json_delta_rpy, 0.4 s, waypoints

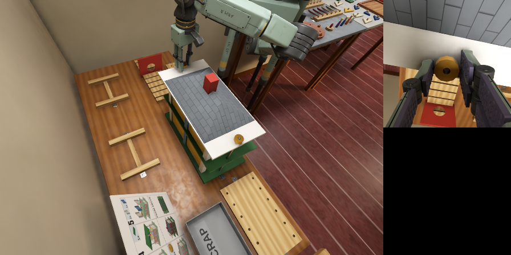R 532 -303 304, 0 0 -100, 81 -59 0, 33. Base. Camera 1119 -164 771, -54 -7 -84, -23 97 7

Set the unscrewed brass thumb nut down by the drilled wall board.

{"arm": {"position": {"x": 0.9, "y": 0.0, "z": 0.3}, "rotation": {"roll": 0.0, "pitch": -0.1, "yaw": -33.3}, "grip": 0.31}, "base": {"forward": 0.1, "left": 0.1, "turn_left": 0.0}}
